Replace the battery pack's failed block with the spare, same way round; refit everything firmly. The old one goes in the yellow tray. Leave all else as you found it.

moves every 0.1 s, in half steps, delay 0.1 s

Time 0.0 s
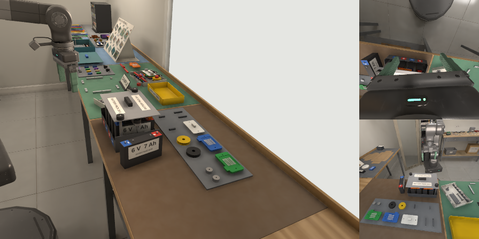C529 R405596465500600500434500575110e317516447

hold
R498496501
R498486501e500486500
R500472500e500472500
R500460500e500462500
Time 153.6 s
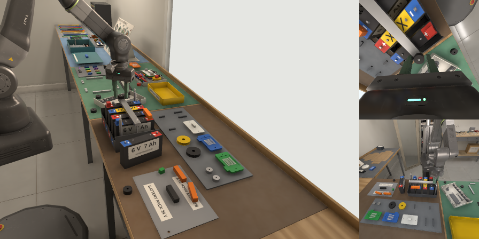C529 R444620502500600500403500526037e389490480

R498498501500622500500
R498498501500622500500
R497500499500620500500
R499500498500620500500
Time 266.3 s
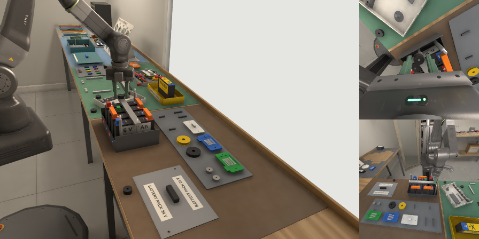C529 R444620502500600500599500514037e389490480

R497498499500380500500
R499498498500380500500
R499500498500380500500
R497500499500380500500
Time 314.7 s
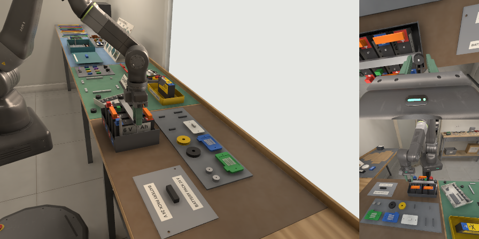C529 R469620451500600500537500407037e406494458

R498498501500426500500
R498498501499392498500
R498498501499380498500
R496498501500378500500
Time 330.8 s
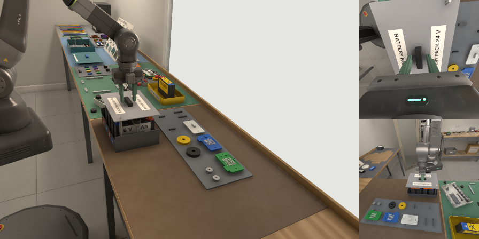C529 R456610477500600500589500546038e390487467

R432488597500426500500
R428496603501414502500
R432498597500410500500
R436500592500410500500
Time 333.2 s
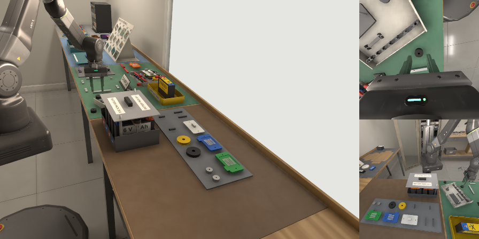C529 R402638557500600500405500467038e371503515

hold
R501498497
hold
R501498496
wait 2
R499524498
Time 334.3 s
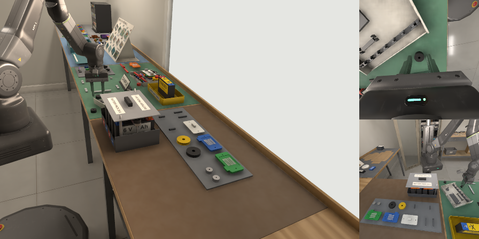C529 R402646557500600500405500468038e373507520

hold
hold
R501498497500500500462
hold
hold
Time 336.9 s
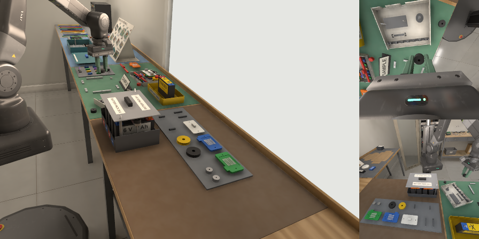C529 R415607546500600500435500424026e370488491

R595476419499424498500
R596482416499424498500
R596484416500426500500
R595488414500432500500
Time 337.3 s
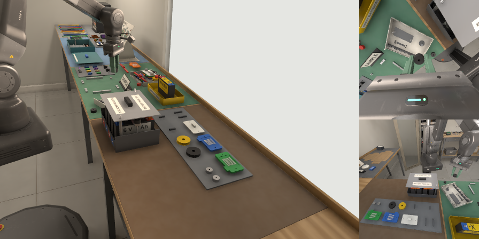C529 R435601529500600500486500401026e376487483

R594492417499438498500
R579498428499450498500
R561504445499466498500
R534506469499482498500
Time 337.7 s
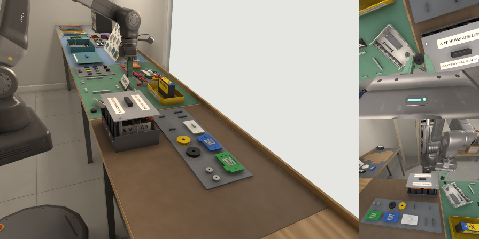C529 R454599512499600500530501405026e385488478

hold
hold
hold
hold
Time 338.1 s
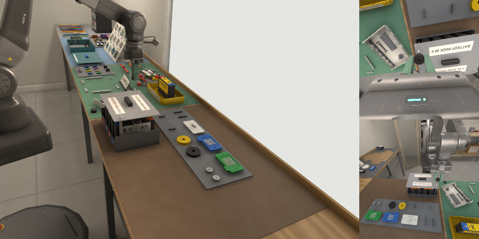C529 R459600508500600500538500407026e388489478

hold
hold
R496500501
hold
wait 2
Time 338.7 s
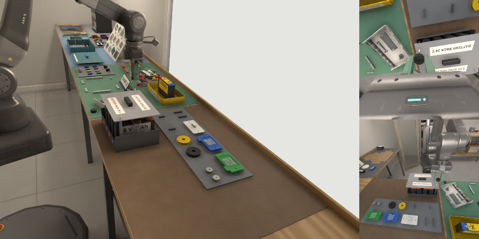C529 R458600509500600500538500407026e388489478

R499524496
R499546496
R499548498
R498532501
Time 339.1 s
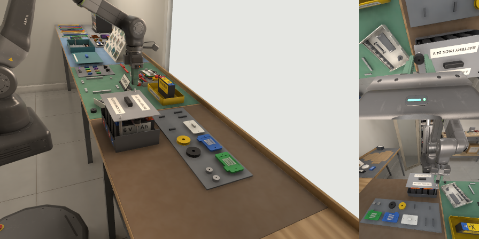C529 R458606508500600500538500407026e390490480

R497524499
R497520499
R497520499
R498516501
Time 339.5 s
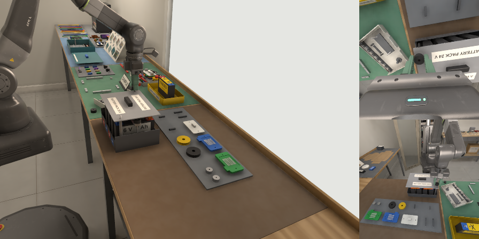C529 R458612508500600500538500407026e393492482

R497510499
R497504499
hold
hold
R497504499500548500500
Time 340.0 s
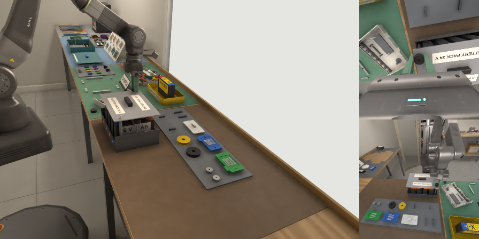C529 R458613509500600500538500407026e394493482

R497504499500598500500
R497504499500620500500
R498504501500622500500
R498504501500622500500
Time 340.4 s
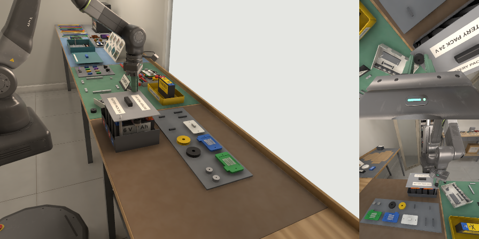C529 R458613508500600500482500402026e394493482

R498504501500620500500
R498504501500620500500
R498504501500622500500
R499504503500622500500
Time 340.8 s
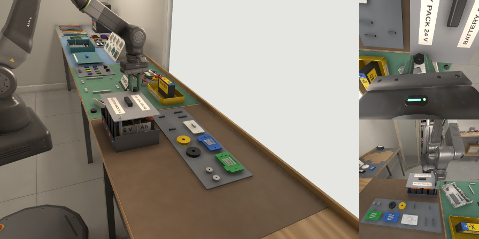C529 R458613508500600500413500451026e394493482

R499504503500622500500
R499504503502622499500
R501504502502622499500
R501504502500622500500
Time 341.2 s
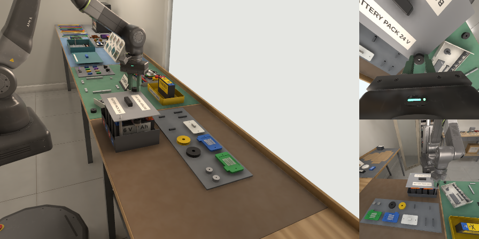C529 R458613508500600500407500537026e394493482

R501504502500622500500
R501504502502622499500
R501504502502622499500
R503504501500622500500
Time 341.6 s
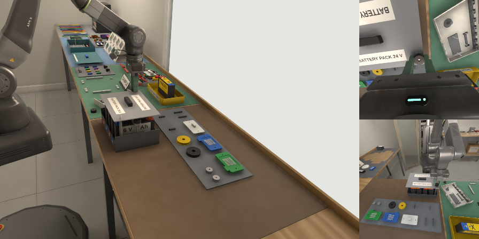C529 R458613508500600500471500596026e394493482

R503504501500622500500
R502504499501622497500
R502504499499622498500
R502504499500622500500
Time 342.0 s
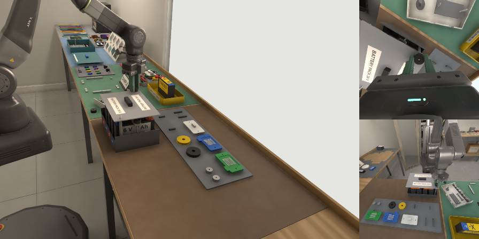C529 R458613509500600500556500583026e394493482

R502504499500622500500
R501504497499622498500
R499504498499622498500
R499504498500622500500
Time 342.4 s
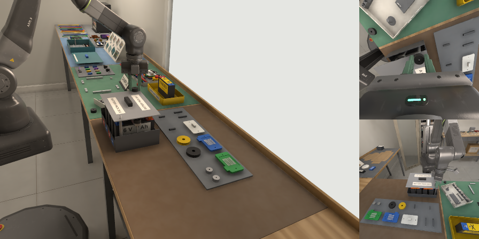C529 R458613509500600500600500509026e394493483

R499504498500614500500
R499504498500572500500
hold
R499504498500506500500
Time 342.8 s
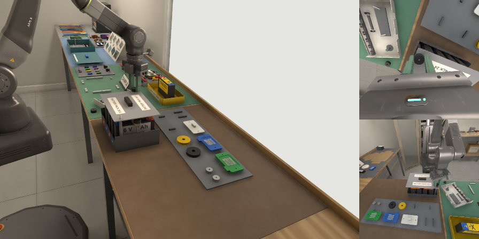C529 R458614509500600500579500439026e395493482

hold
hold
R499504498500500500511
hold
hold
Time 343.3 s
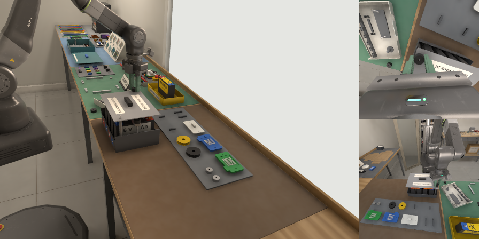C529 R458614509500600500578500437026e395493482

hold
R497500499499492498500
R497496499499450498500
R497496499500406500500
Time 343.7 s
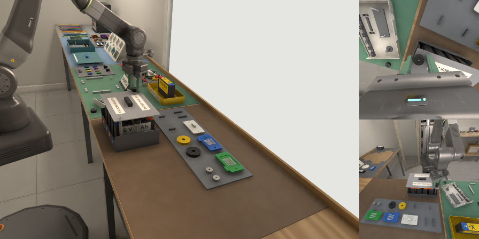C529 R458614508500600500582500442037e395493483

R500498500500384500500
R498498501500380500500
R497498499500380500500
R497498499500380500500
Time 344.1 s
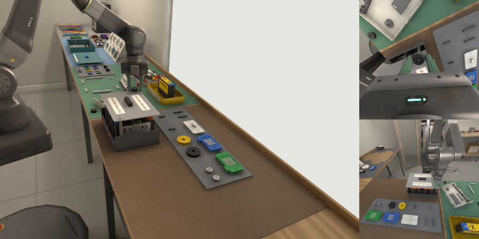C529 R458614509500600500597500523037e395493483

R499498498500380500500
R497498499500380500500
R497498499500380500500
R497498499500380500500
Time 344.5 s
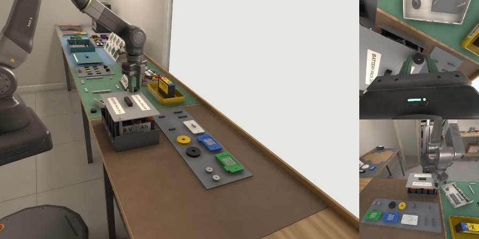C529 R458614508500600500544500590037e394493483

R499500498500380500500
R499500498500380500500
R498498501500380500500
R498498501500378500500
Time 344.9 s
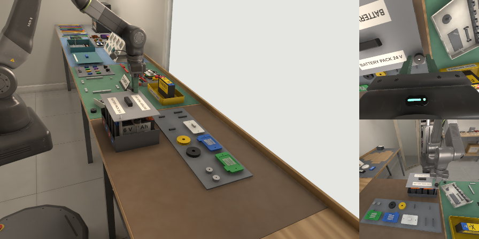C529 R459614508500600500458500591037e395493482

R497498499500378500500
R497498499499380498500
R497498499499380498500
R497498499500380500500
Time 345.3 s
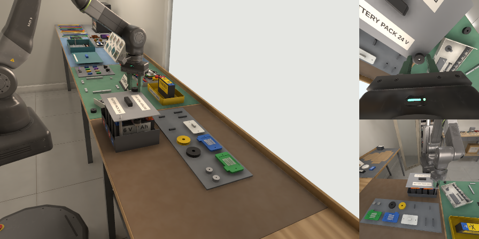C529 R458614509500600500403500524037e394493482

R499498498500380500500
R499498498500380500500
R497498499499380498500
R497498499499380498500
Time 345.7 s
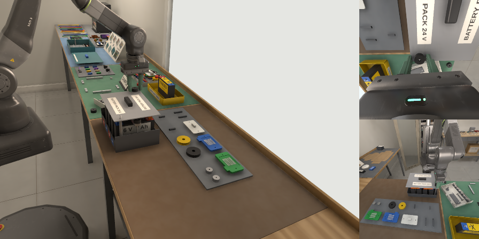C529 R459614508500600500420500440037e395493482

R498498501500380500500
R498498501500388500463
R497500499500428500500
hold
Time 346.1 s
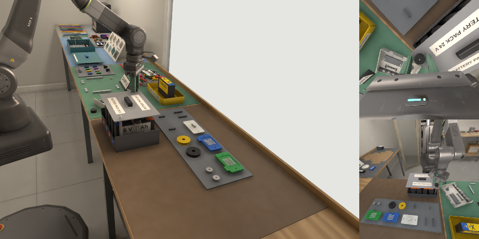C529 R458613509500600500490500401037e394493482

R499498498500496500500
hold
hold
R498498501500510500500
R498498501500550500500
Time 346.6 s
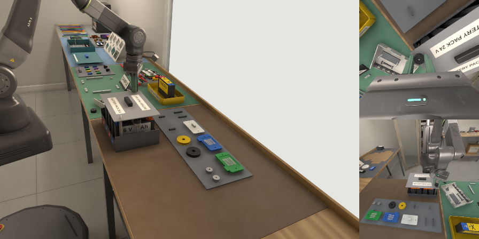C529 R458614508500600500495500400026e394493482

R498498501500594500500
R498498501500616500500
R500498500500620500500
R500498500500622500500
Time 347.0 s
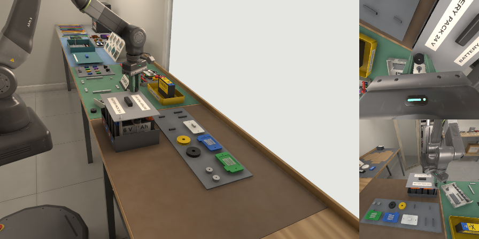C529 R458614508500600500442500419026e394493482

R500498500500622500500
R500498500500622500500
R500498500500622500500
R500498500500622500500
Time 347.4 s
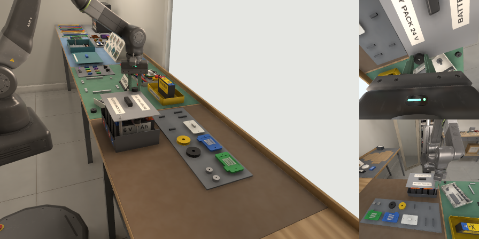C529 R458614508500600500400500494026e394493482

R500498500500622500500
R500498500500622500500
R500498500500622500500
R500498500500622500500
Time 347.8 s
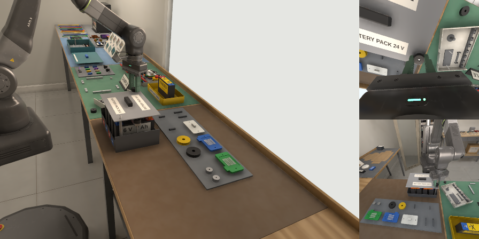C529 R458614508500600500432500574026e394493482

R500498500500622500500
R500498500500622500500
R500498500500622500500
R500498500499622498500
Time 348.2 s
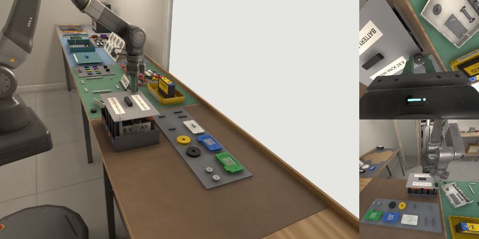C529 R458614508500600500515500599026e395493483

R500498500499622498500
R500498500500622500500
R500498500500620500500
R500498500499620498500
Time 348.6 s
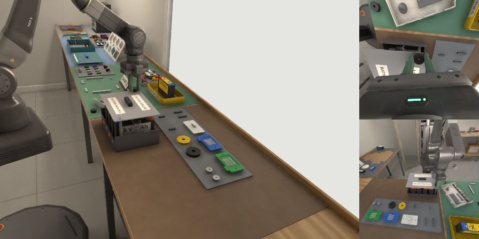C529 R458614508500600500586501550026e395493483

R500498500499620498500
R500498500500620500500
R500498500500614500500
R500498500499572498500
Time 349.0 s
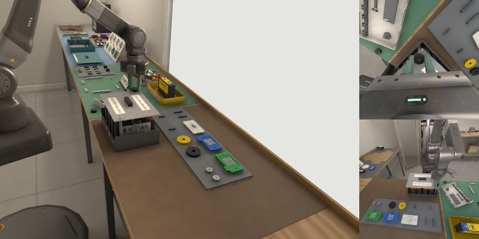C529 R458614508500600500594500465026e395493483

R500498500500526500500
hold
hold
R500498500500500500511
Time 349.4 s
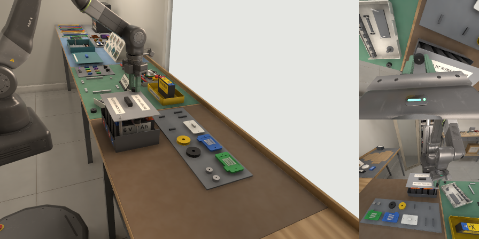C529 R458614508500600500578500437026e395493483

hold
hold
hold
R497500499500490500500
R497498497502450499500
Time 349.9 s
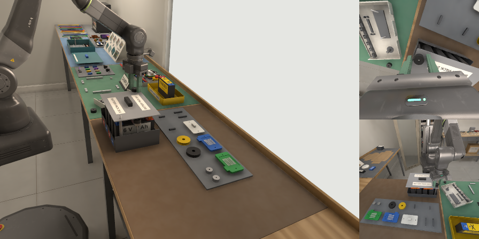C529 R459614509499600500578500437037e395493483

R497498497500406500500
R497498499499384498500
R498500501500380500500
R497498499500380500500
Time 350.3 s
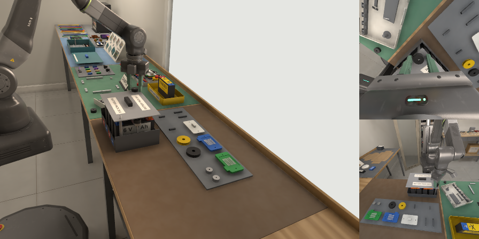C529 R459614509500600500599500489037e394493483

R497498499500380500500
R497498499500380500500
R497500499500380500500
R499500498500380500500
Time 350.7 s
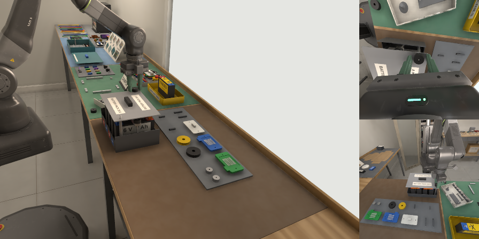C529 R458614509500600500571500570037e394493483

R499498498500380500500
R497498499500380500500
R497498499500378500500
R498498501500378500500
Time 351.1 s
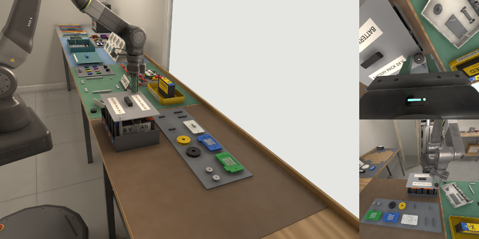C529 R458614508500600500490500600037e394493482

R498498501500380500500
R497500499500380500500
R497500499500380500500
R499498498499380498500
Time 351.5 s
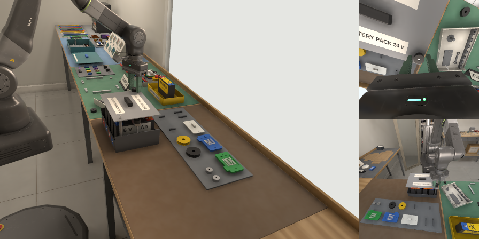C529 R458614509500600500416500555037e395493482

R499498498499380498500
R497498499500380500500
R498498501500380500500
R498498501500380500500
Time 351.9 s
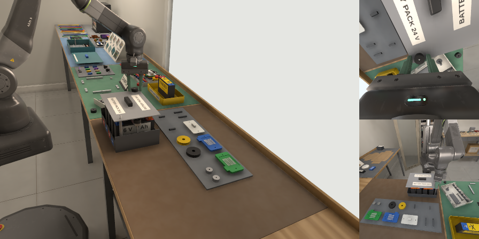C529 R458614508500600500405500470037e394493482

R497498499500380500500
R497500499500380500500
R499500498500388500463
R499498498500428500500
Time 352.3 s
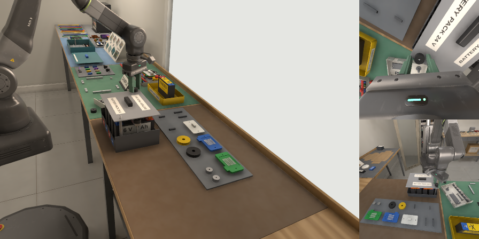C529 R458614509500600500463500407037e395493483

hold
R497498499499496498500
R498498501501508497500
R498498501502550499500
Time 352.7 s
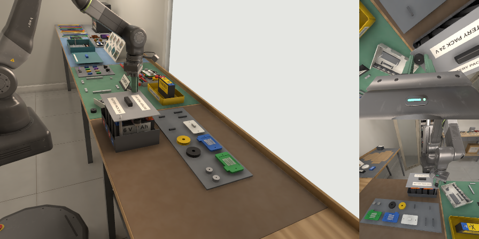C529 R459614508500600500495499400027e395493483

R498498501500594500500
R498498501500616500500
R498498501500620500500
R498498501500622500500
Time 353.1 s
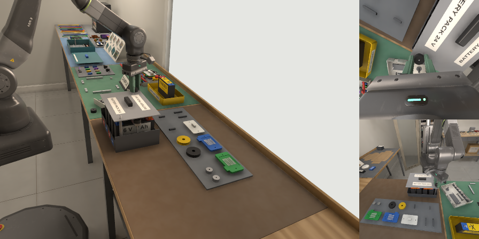C529 R458614508500600500442500419027e395493483

R498498501500622500500
R499498503500622500500
R499498503500622500500
R499498503500620500500
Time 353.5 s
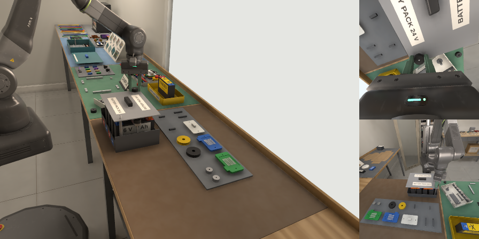C529 R458614508500600500400500494027e395493482

R501498502500620500500
R501498502500622500500
R501498502499622498500
R501498502499622498500
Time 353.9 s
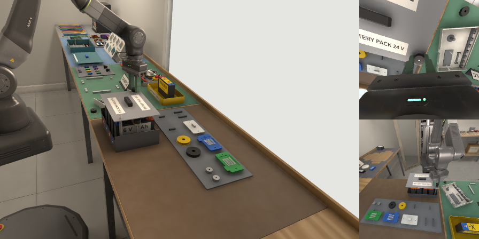C529 R458614508500600500433500574027e395493483

R501498502499622498500
R503498501499620498500
R502498499499620498500
R502498499499622498500
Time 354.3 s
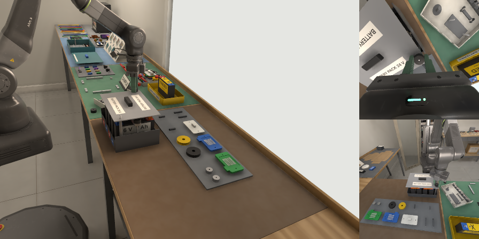C529 R458614508500600500515500599027e395493483

R502498499499622498500
R502498499500622500500
R502498499500622500500
R501498497500620500500
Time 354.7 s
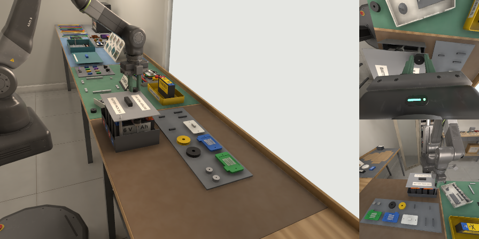C529 R458614509500600500586500551027e395493483

R499498498500620500500
R499498498500622500500
R499498498500614500500
R499498498500572500500
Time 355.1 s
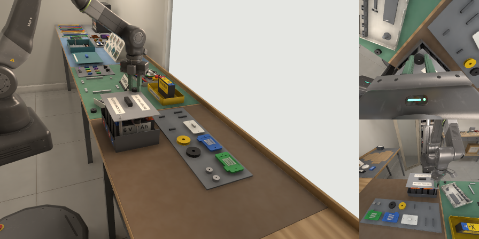C529 R458614509500600500594500465027e394493483

hold
R497498499500504500500
hold
R497498499500500500510
hold
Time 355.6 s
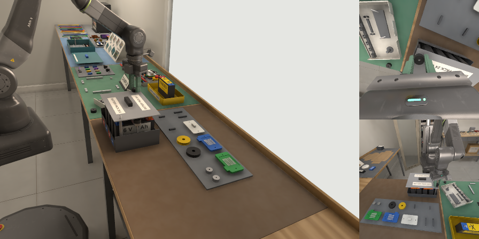C529 R458614509500600500578500437027e394493483

hold
hold
hold
hold
R499498498500492500500
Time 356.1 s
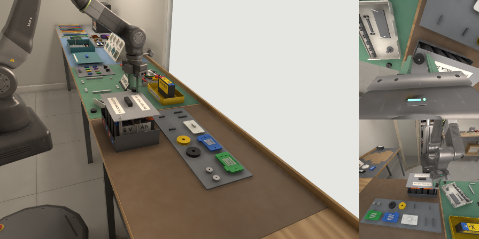C529 R458614509500600500578500437037e394493483

R499498498500450500500
R497498499500406500500
R498500501500384500500
R498500501500380500500
